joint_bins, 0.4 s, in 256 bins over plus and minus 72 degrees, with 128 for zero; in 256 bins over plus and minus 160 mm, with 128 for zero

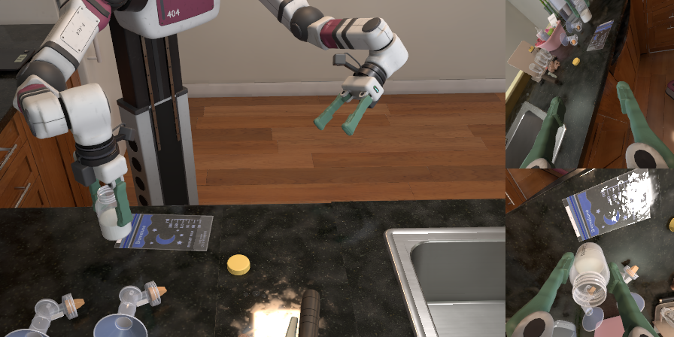R joints 33 61 62 -127 105 -112, 451 -474 1027, 1 0 -100, 99 12 1, 52. L joints 60 7 50 70 -90 86, 591 -2 1055, -2 -86 -51, -90 23 -36, 85. Torso joints 843. Camera 1117 -774 1616, -57 57 -59, 71 70 -1

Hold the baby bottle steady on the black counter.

148 112 121 110 135 161 117 118 121 145 131 146 153 217 128
